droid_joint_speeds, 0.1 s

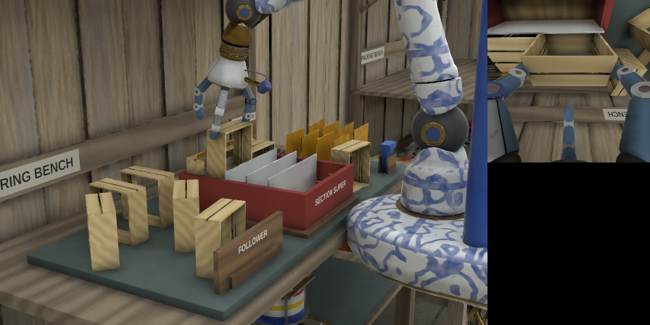R joints -1 9 27 103 -17 56 -23, 495 164 1071, 29 -3 -96, 50 86 12, 104, tips 0 -68 146, 59 35 146, -38 22 146. Torso joints 506. Base. Camera -281 1339 1373, 50 -82 -27, -86 -51 -1

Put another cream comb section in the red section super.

[-0.02, 0.11, -0.02, 0.08, -0.08, -0.16, 0.06, 0.38, 0.000, 0.000, 0.000, 0.000, 0.000, 0.000, 0.000, 0.000, 0.000, 0.000, 0.000, 0.000, 0.00]
